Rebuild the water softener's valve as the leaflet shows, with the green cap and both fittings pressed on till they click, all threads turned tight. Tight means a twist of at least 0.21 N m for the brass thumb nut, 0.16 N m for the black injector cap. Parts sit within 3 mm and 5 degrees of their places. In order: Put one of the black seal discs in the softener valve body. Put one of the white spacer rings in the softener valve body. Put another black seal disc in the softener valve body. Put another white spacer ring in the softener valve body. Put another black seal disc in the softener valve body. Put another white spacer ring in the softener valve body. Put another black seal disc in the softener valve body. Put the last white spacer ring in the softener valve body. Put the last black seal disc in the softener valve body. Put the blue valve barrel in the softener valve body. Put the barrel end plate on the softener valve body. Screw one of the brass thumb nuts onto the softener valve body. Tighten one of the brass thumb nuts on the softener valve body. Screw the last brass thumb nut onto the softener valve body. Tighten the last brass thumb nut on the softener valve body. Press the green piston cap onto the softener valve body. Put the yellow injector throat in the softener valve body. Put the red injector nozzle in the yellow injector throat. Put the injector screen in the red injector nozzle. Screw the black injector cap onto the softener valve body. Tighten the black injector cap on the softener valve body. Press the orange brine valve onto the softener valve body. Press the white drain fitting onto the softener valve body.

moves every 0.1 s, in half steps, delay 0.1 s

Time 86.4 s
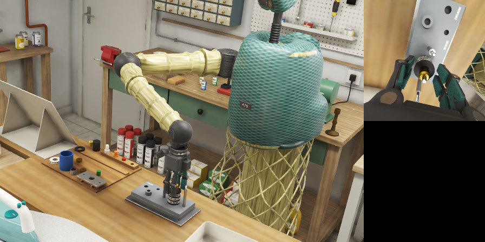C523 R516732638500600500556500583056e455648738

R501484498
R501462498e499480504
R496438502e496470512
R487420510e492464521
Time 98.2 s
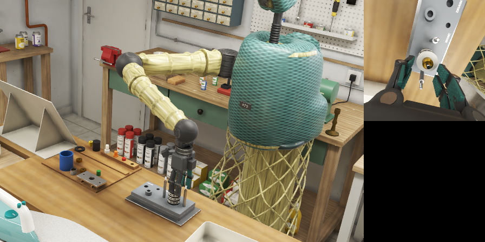C523 R520728635500600500556500583056e457647734

R482426517500502500500e488464526
R463436535500504500500e477468548
R442462557500504500500e465478573
R424484571500504500500e458490591
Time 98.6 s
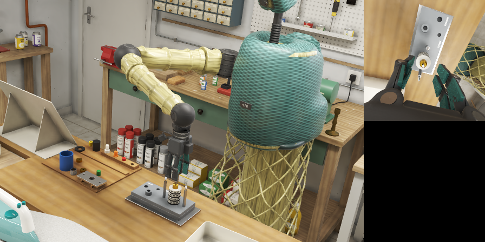C523 R516715639500600500557500582056e454640741

R420494573501504498500e461500591
R422498574503506500500e466500592
R422500574502506501500e470500593
R423500572502504501500e473502595
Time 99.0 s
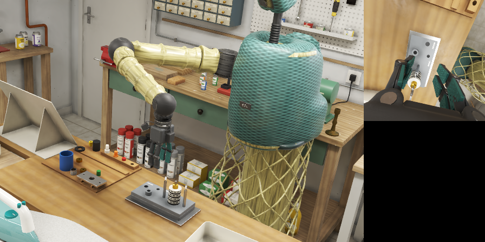C523 R497713656500600500561500580056e445638761

R420498573500504500500e478502596
R422500574500506500500e481504598
R423500572503506500500e486506592
R423500572503506500500e491504588
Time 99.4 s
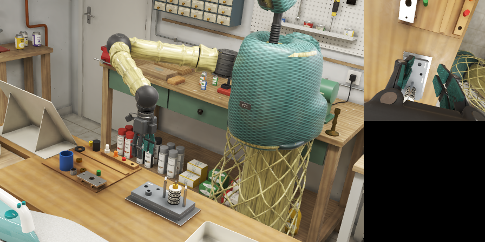C523 R480713672500600499563501577056e440639783

R423500572e494504591
R422500574502504501500e496508595
R422498574502506501500e500508586
R422500574502506501500e504508588
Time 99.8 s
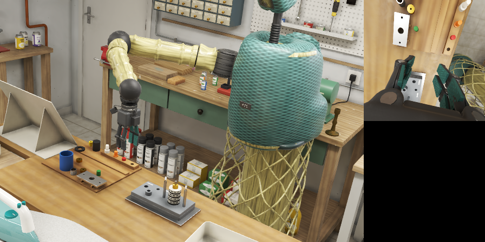C523 R462713688500600500566500575056e439641803

R423500572500504500500e508504586
R423498572500504500500e510506583
R423498572502506501500e512510574
R423500572502506501500e513510575
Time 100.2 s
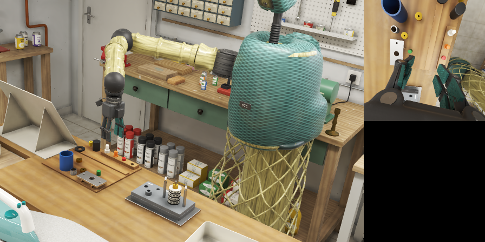C523 R445713704500600499569500572056e440642822

R423500572502506501500e515506569
R422500574e516508565
R423504572502504501500e517512563
R421506571500506500500e516510552
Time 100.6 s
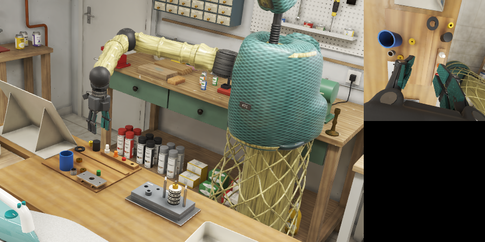C523 R427713721500600500571500570056e443645838

R424516571500506500500e517512550
R429532567500504503500e514514541
R436552562502504501500
R451566545502504501500
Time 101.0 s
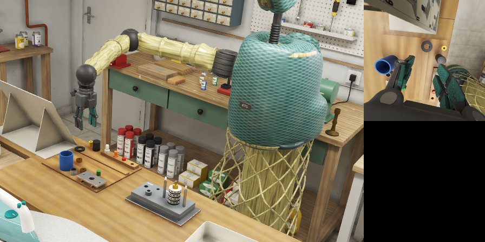C523 R411718736500600500574500567056e447647849

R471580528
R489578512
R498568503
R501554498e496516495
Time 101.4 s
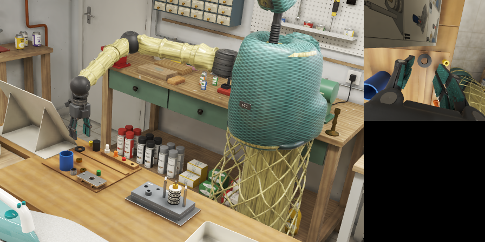C523 R404735741500600500575500566056e447650851

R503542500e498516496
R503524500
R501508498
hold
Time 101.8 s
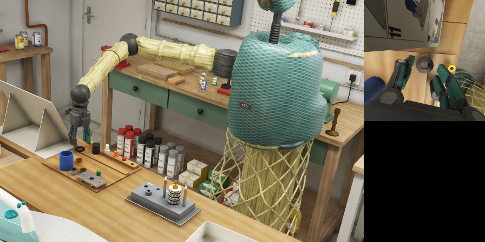C523 R404743741500600500575500566056e447653849

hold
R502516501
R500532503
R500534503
